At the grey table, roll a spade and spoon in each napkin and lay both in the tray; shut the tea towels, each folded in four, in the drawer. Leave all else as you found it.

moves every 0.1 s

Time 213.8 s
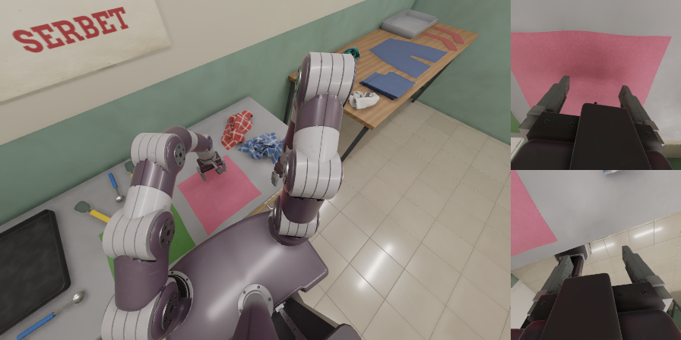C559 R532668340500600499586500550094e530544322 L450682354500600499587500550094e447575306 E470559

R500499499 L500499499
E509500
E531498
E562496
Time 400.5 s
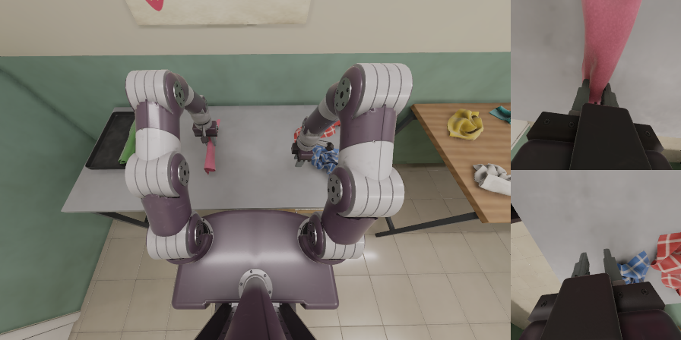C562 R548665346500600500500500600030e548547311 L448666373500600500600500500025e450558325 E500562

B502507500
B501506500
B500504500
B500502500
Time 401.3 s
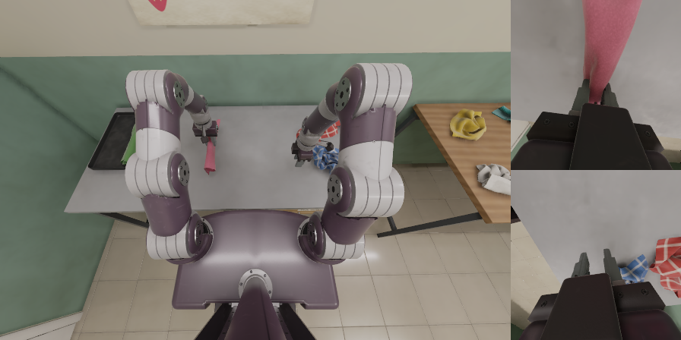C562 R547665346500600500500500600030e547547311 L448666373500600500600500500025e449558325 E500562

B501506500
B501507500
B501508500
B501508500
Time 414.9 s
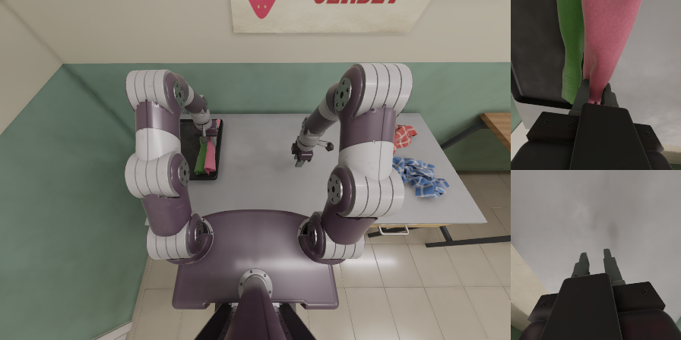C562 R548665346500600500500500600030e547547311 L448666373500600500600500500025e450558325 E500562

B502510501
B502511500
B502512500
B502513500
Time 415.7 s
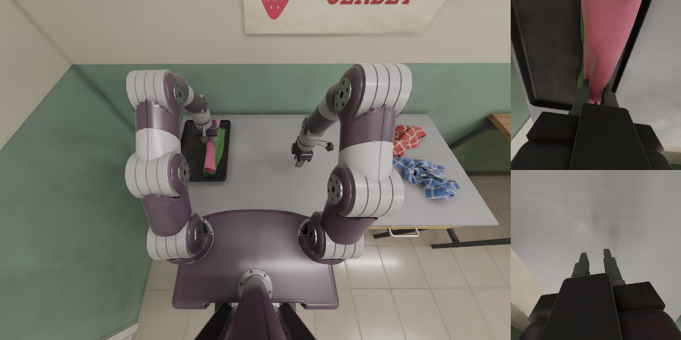C562 R548665346500600500500500600030e547547311 L448666373500600500600500500025e450558325 E500562

B503517500
B503517500
B503517500
B502516500
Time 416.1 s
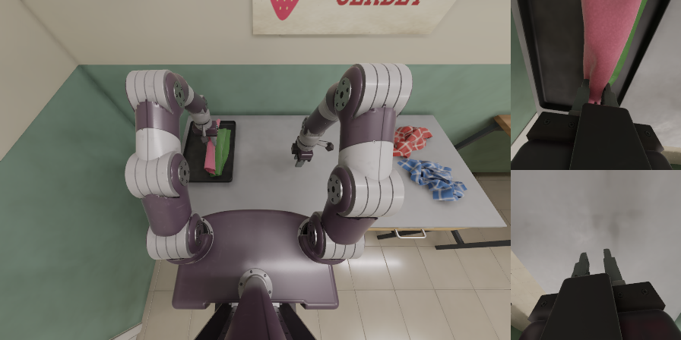C562 R548665346500600500500500600030e548547311 L448666373500600500600500500025e450558325 E500562

B502516500
B503516501
B503516501
B503516500
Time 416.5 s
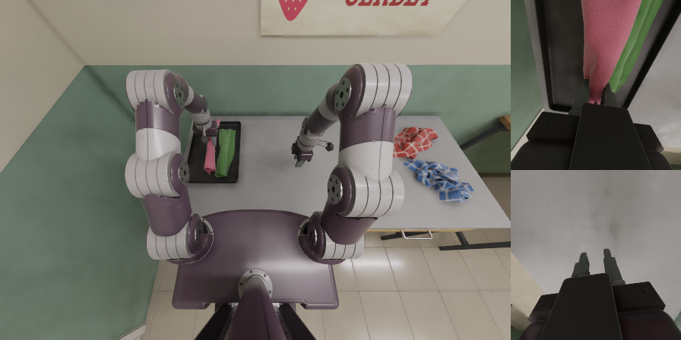C562 R548665346500600500500500600030e548547311 L448666373500600500600500500025e450558325 E500562

B502515500
B502514500
B502512500
B502512500
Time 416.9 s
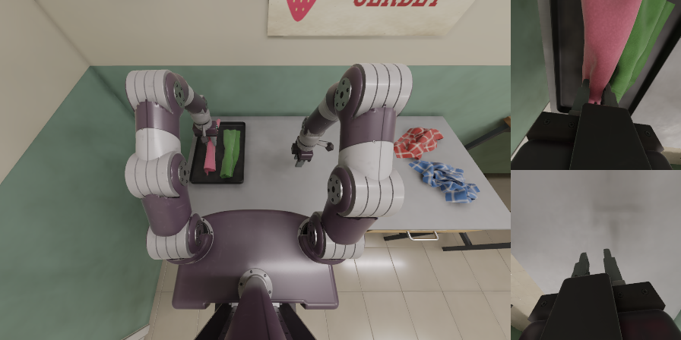C562 R548665346500600500500500600030e548547311 L448666373500600500600500500025e450558325 E500562

B502511500
B502509500
B501508500
B501507500
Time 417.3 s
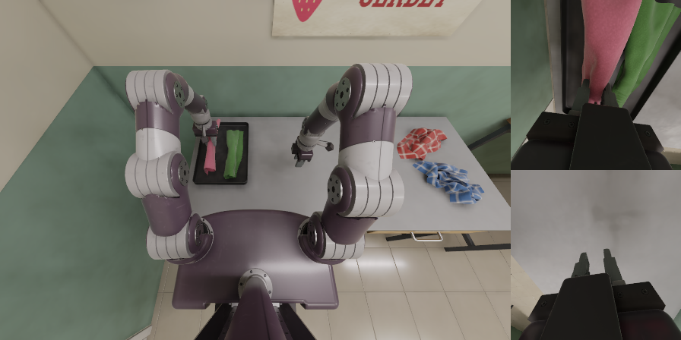C562 R548665346500600500500500600030e548547310 L448666373500600500600500500025e450558324 E500562

B501505500
B501504501
hold
hold
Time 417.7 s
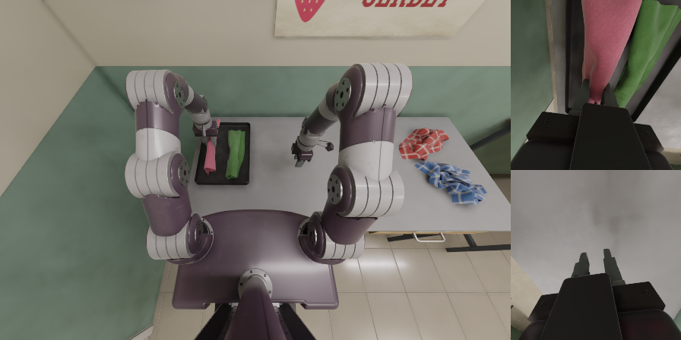C562 R548665346500600500500500600030e548547311 L448666373500600500600500500025e450558325 E500562

hold
hold
hold
hold
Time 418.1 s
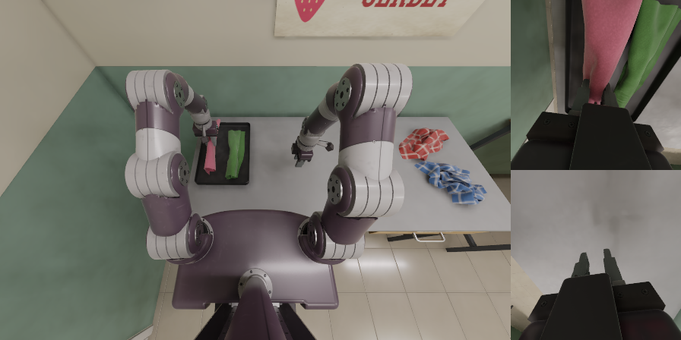C562 R548665346500600500500500600030e547547311 L448666373500600500600500500025e450558325 E500562

hold
hold
hold
hold
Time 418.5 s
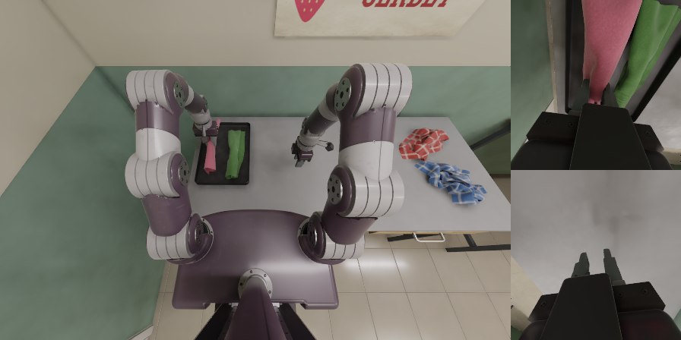C562 R548665346500600500500500600030e548547311 L448666373500600500600500500025e450558325 E500562

hold
L505502500500500495500
L510507501500501491500
L512510501500501489500
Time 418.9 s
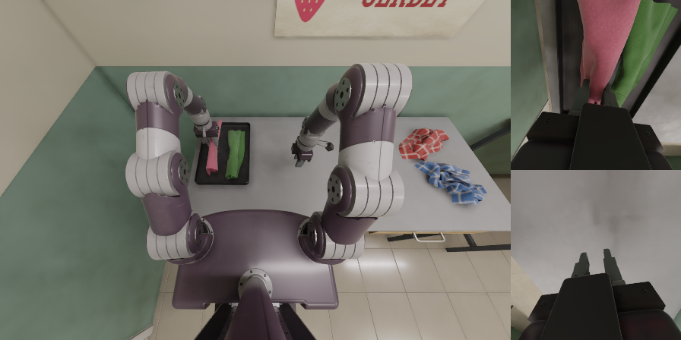C562 R548665346500600500500500600030e548547311 L451668374508600499600492500025e449560326 E500562

L513512502501501489500
L512513501501501489500
L509512500500501490500
L504511500500500493500
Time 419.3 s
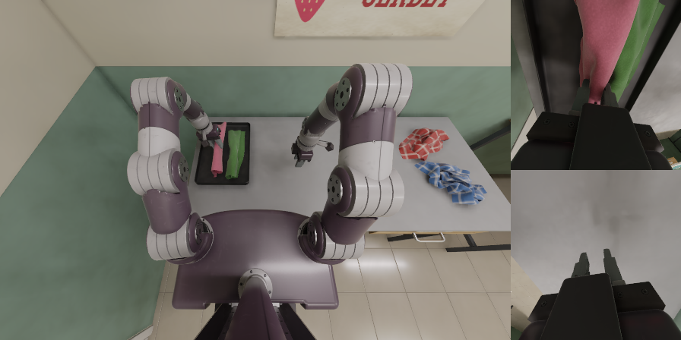C562 R548665346500600500500500600030e548547311 L455674374524597499597476498025e446565329 E500562

L500511499500500496500
L498511499500500498500
L497510499501500498500
L493510499501500500500
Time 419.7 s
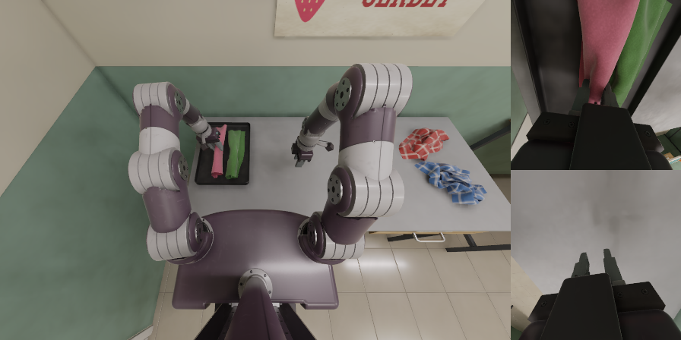C562 R548665346500600500500500600030e548547311 L454680374527596500596473498025e444569331 E500562

L490509499500500503500
L488508499500500505500
L487507500500500506500
L487507499500500507500
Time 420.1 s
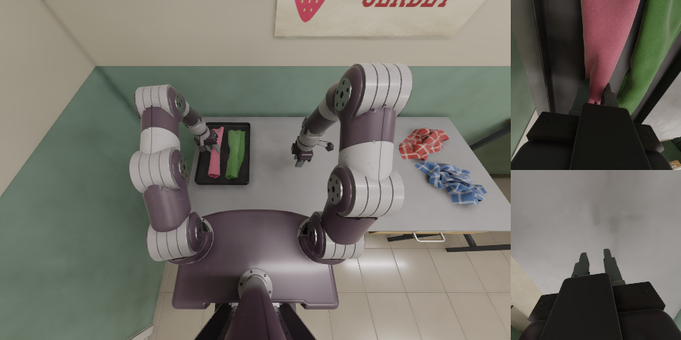C562 R548665346500600500500500600030e548547311 L449684375520598499598480498025e443572332 E500562

L488507499500500508500
L489506499500500509500
L491504500501500510500
L494503499501500508500
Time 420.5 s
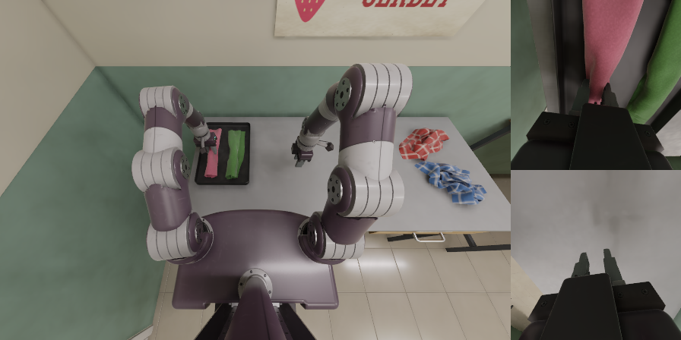C562 R548665346500600500500500600030e548547311 L444687375507600500600493498025e444573333 E500562

L496501499500500505500
L496501499500500505500
L497501499500500505500
hold
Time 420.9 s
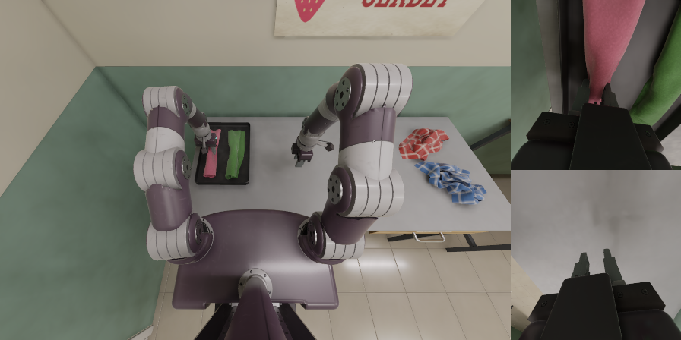C562 R548665346500600500500500600030e547547311 L443687375500600500600500498025e446573333 E500562

hold
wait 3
L500501499500500500519
L500500499
L501497499500500500513
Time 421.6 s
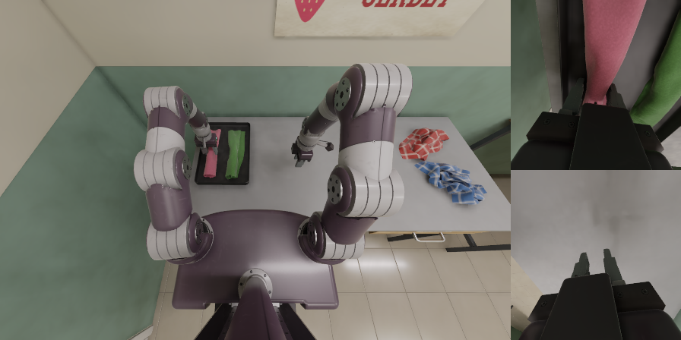C562 R548665346500600500500500600030e548547311 L443687375500600499600500498044e446574334 E500562

L501490499
L501485499
L502481498
L502481498500500500504
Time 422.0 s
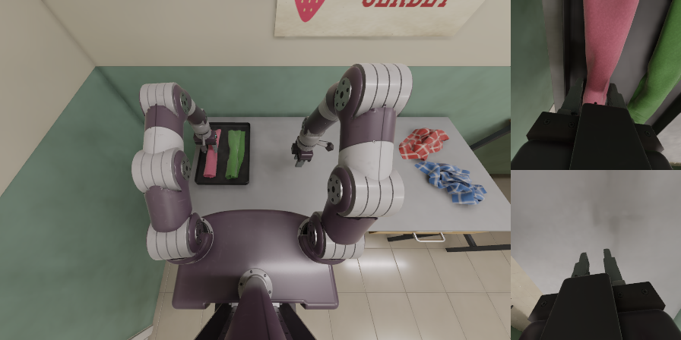C562 R548665346500600500500500600030e548547311 L443682375500600500600500498046e447569331 E500562

L502484498
L506489498
L513495498
L522499498
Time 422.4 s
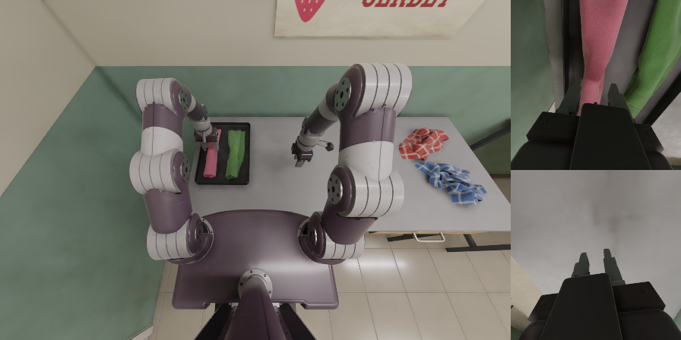C562 R548665346500600500500500600030e548547311 L446677374500600500600500498050e449566330 E500562

L533500498
L539500497500500500504
L542500497
L539500497500500499504
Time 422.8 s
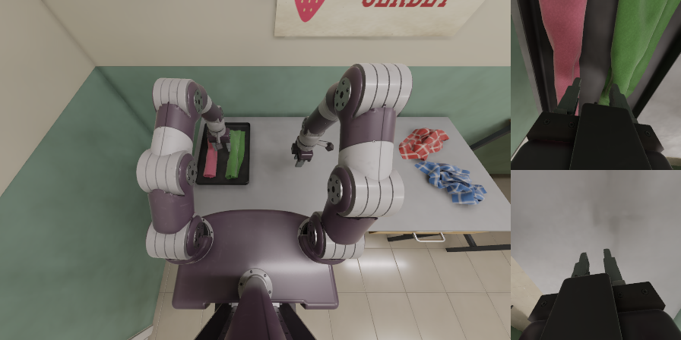C562 R548665346500600500500500600030e547547311 L462677373499600500600501498054e458566329 E500562

L534500497
L523500498
hold
L501499499
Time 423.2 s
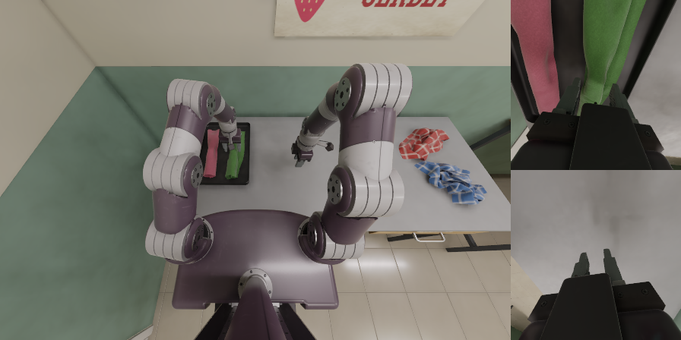C562 R547665346500600500500500600030e547547311 L472678373500600500600500498056e464566329 E500562

hold
hold
hold
L500503499
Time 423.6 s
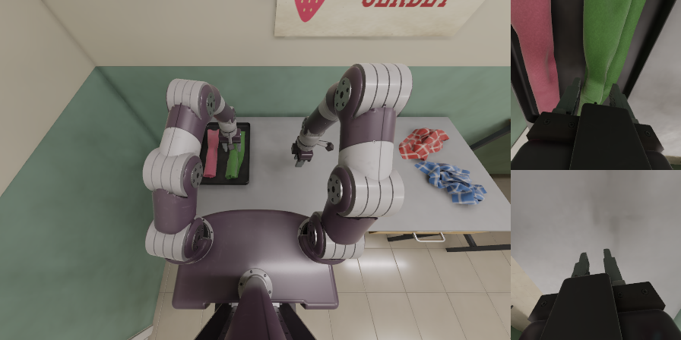C562 R548665346500600500500500600030e547547311 L472678373500600500600500498056e464566329 E500562

L500507499
L500510499
L500512499
L500513499
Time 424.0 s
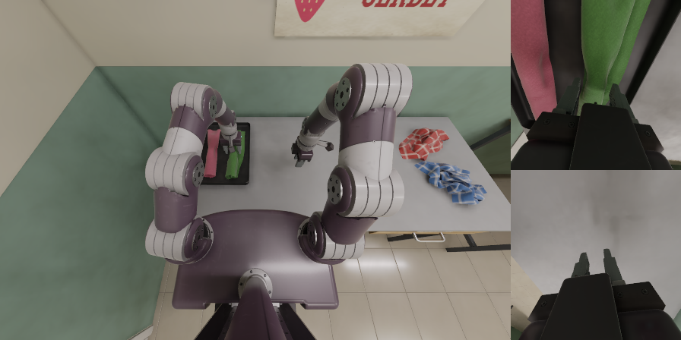C562 R548665346500600500500500600030e547547311 L472682373500600499600500498056e464570331 E500562

L500513499501500500497
L499511499
L499508499
L500504499
